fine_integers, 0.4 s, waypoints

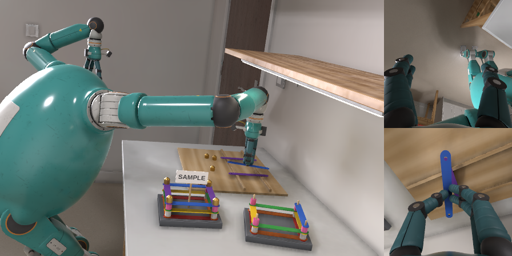R 559 -346 77, 0 0 -100, 73 68 0, 1, tips 0 -8 145, 12 10 146, -12 10 146. L 264 390 236, 0 -1 -100, 0 -100 1, 126, tips 0 75 145, 12 -74 147, -12 -74 147. Base. Camera -450 -1351 537, 58 78 -25, 82 -57 11
55905,-34560,7650,12505,28808,16,52,0,-775,14520,1151,979,14650,-1152,997,14619,26436,38977,23584,31306,-25,-43,12610,0,7514,14544,1151,-7403,14656,-1152,-7403,14656,0,0,0

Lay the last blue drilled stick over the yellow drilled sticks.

48788,-44341,8867,19213,24879,-51,0,0,560,13812,1151,-249,14118,-1152,-35,14192,26447,39003,23589,31314,-24,-44,12610,0,7514,14544,1152,-7403,14656,-1152,-7403,14656,14,19,1
